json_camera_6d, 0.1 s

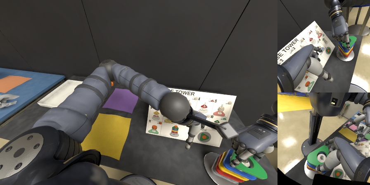R 382 247 333, 3 92 38, -99 10 -14, 60, tips 14 -4 124, 15 98 125, 6 45 63, -10 42 56, -22 42 51. L 220 166 358, 21 88 43, -77 42 -47, 72, tips 15 12 123, 15 -106 124, 6 -43 74, -10 -40 66, -21 -39 60. Base. Head 30 42. Camera 585, 0 -74 -67
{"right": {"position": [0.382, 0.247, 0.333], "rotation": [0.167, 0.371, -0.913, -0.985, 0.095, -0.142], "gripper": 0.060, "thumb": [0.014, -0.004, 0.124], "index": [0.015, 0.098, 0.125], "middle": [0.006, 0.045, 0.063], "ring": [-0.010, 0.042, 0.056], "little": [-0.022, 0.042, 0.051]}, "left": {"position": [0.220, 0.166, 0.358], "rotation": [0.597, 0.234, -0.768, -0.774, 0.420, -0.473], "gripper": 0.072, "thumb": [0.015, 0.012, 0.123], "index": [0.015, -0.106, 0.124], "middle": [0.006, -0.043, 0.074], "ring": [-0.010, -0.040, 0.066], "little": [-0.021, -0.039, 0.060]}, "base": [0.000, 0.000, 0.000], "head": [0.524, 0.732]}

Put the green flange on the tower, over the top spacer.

{"right": {"position": [0.383, 0.248, 0.334], "rotation": [0.167, 0.371, -0.914, -0.985, 0.096, -0.141], "gripper": 0.045, "thumb": [0.017, 0.030, 0.123], "index": [0.016, 0.067, 0.125], "middle": [0.006, 0.044, 0.063], "ring": [-0.010, 0.042, 0.056], "little": [-0.021, 0.042, 0.051]}, "left": {"position": [0.220, 0.166, 0.358], "rotation": [0.596, 0.234, -0.768, -0.774, 0.421, -0.473], "gripper": 0.072, "thumb": [0.015, 0.012, 0.123], "index": [0.015, -0.106, 0.124], "middle": [0.006, -0.043, 0.074], "ring": [-0.010, -0.040, 0.065], "little": [-0.021, -0.039, 0.060]}, "base": [0.000, 0.000, -0.001], "head": [0.524, 0.732]}
